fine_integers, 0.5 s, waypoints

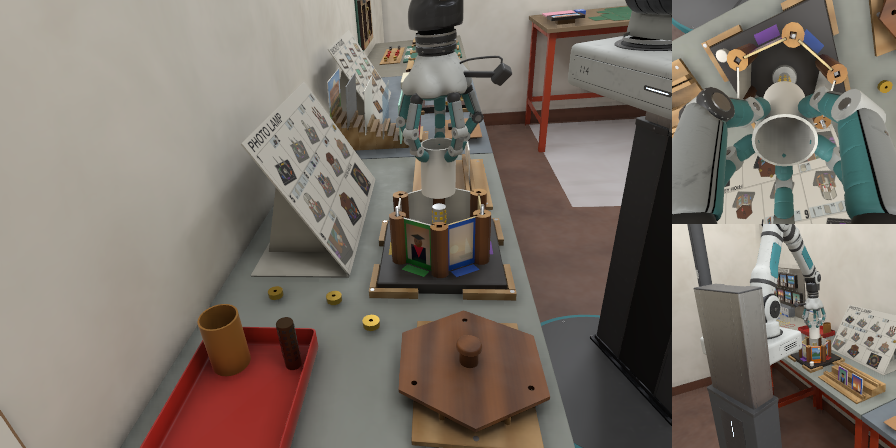R 498 76 218, 0 0 -100, 100 -10 0, 51, tips 0 -33 147, 33 -11 147, 20 27 146, -19 27 147, -31 -10 146. Base. Camera 747 788 502, -8 -87 -48, -98 16 -12
49774,7565,21840,23280,21075,-56,5093,0,-3327,14662,3258,-1067,14684,2013,2746,14634,-1943,2676,14655,-3103,-1029,14636,0,0,0

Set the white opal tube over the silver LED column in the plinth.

49774,7510,15814,23355,20948,-82,3636,0,-2109,14197,1536,-601,13995,1066,1453,14021,-1044,1376,14055,-1703,-729,14036,9,8,1
